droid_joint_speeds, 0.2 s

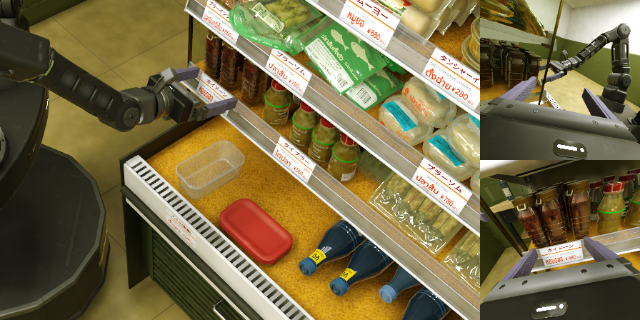R joints -14 16 -9 132 125 34 17, 560 2 252, 66 67 -34, 71 -71 0, 110. L joints -86 -45 -97 105 19 76 80, 440 220 335, 11 -99 -11, -99 -11 5, 110. Torso joints 312. Camera 568 -1169 1392, 4 65 -76, 100 3 8

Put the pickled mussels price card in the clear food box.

[-0.03, 0.10, 0.02, -0.07, 0.09, 0.00, -0.05, 0.00, 0.00, 0.00, 0.00, 0.00, 0.00, 0.00, 0.00, 0.00, 0.000]
